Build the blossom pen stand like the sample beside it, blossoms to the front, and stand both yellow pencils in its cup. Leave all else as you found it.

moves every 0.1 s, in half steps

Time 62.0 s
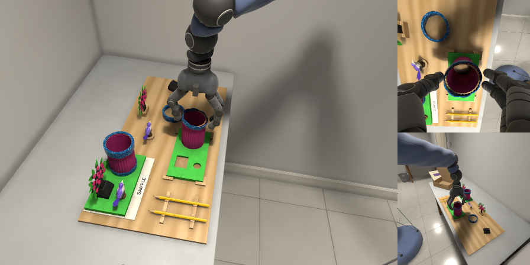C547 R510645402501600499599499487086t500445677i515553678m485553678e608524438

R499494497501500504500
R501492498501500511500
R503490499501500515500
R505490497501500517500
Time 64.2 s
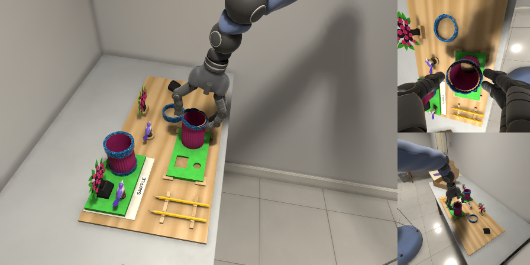C547 R510642402479598499597521487083t500446677i515552678m485552678e622525448

R500494500500500494500t500501500i500499500m500499500
R498492499502500488500t500502500i500499500m500499500
R495492496501500484500i500499500m500499500
R495490496501500484500
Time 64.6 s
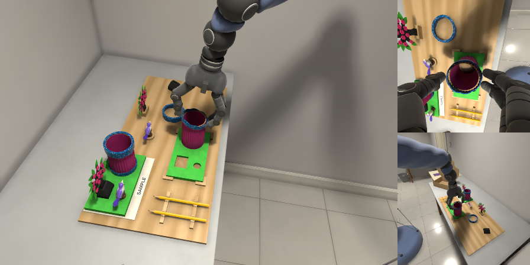C547 R510642403486599499598513487080t500448677i515551678m485551678e617524444

R494490498502500488500t500501500
R497492497501500492500t500501500i500499500m500499500
Rt500502500
Rt500501500
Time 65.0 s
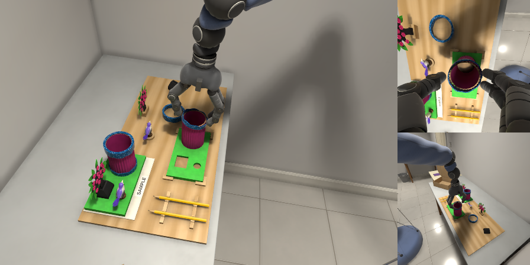C547 R509641403493600499599507487078t500449677i515550678m485550678e613522441

R501498498
hold
hold
hold
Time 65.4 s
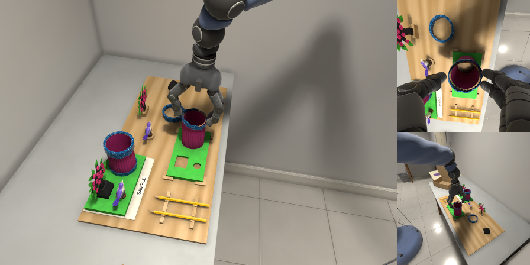C547 R509641403493600499599507487077t500450677i515550678m485550678e613522441

R501498496501500503500t500496500i500503500m500503500
R503500497501500504500
R504502499497500510500
R504504499496500513500
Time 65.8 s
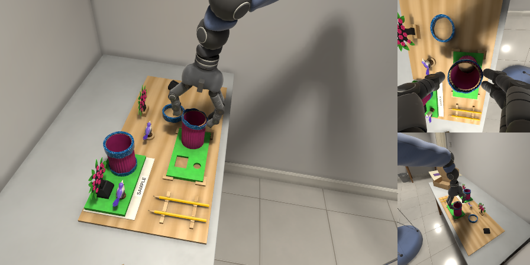C547 R509641403488599499598511487083t500446677i515552678m485552678e615523443

R507504498497500516500
R505502497497500516500
R503500497496500511500
hold
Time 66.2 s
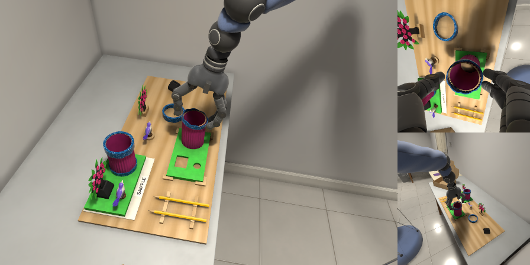C547 R510642403479598496597520486084t500446677i515552678m485552678e623527449

hold
R501498498t500504500i500496500m500496500
R504498499t500505500i500495500m500495500
R504496499t500505500i500495500m500495500
